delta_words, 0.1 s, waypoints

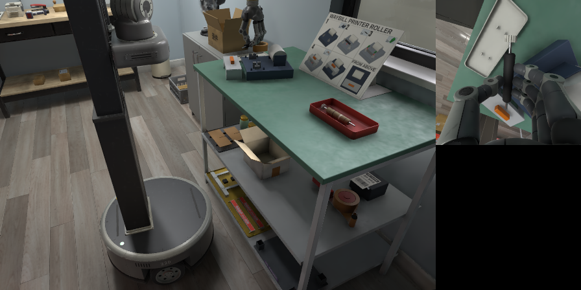R 165 469 1645, 0 100 0, 81 0 -59, 15, tips 0 -20 175, 30 18 177, 0 18 178, -30 18 178. Base. Camera 1478, -2 57 82, 100 3 0

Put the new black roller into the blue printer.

R right 1 up 5 near 15 ccw 5 close 15t500521491i500490496m500488495r500490496
